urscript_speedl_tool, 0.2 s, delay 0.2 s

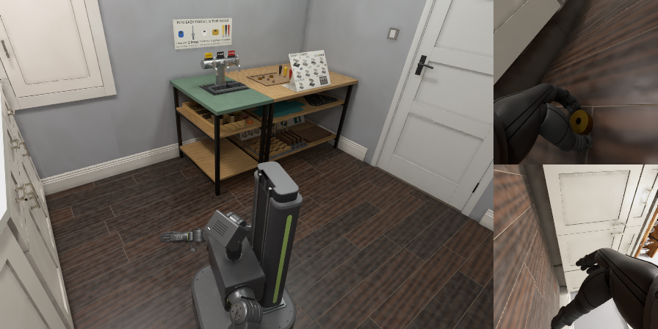R -399 1326 1179, -65 61 45, -76 -47 -46, 81, tips 13 -10 103, 18 89 104, 3 90 105, -10 90 102, -24 88 86. L -381 1499 379, 0 100 0, 97 0 -24, 47, tips 12 -9 104, 20 -69 106, 5 -69 105, -9 -33 56, -18 -33 50. Base. Camera 1515, 3 55 84, 100 -5 0

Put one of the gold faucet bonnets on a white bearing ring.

speedl(in_tool([0.000, 0.000, 0.000, 0.00, 0.00, 0.00]), a=5) # right
rq_move(0) # right
set_thumb([0.000, 0.000, 0.000]) # right
set_index([0.000, 0.000, 0.000]) # right
set_middle([0.000, 0.000, 0.000]) # right
set_ring([0.000, 0.000, 0.000]) # right
set_little([0.000, 0.000, 0.000]) # right
speedl(in_tool([0.000, 0.000, 0.000, 0.00, 0.00, 0.00]), a=5) # left
rq_move(137) # left
set_thumb([0.002, -0.024, 0.000]) # left
set_index([0.000, 0.023, 0.000]) # left
set_middle([0.000, 0.025, 0.000]) # left
set_ring([0.000, 0.000, 0.000]) # left
set_little([0.000, 0.000, 0.000]) # left
set_base([0.000, 0.000, 0.00])
